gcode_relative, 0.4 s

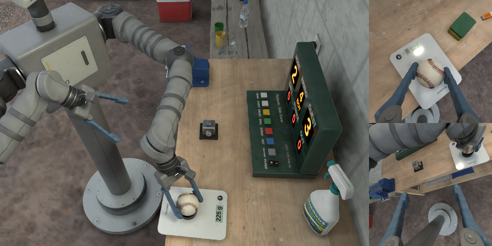R 400 -25 1120, 35 53 -77, 57 -78 -28, 124. L 707 -36 947, 47 -6 -88, -12 -99 0, 69. Camera 1023 -298 1843, -48 43 -77, 72 69 -6

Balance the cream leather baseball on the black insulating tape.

T2 G91 G1 X0.0 Y-0.4 Z-0.8 A0.0 B0.0 C0.0 S101.3
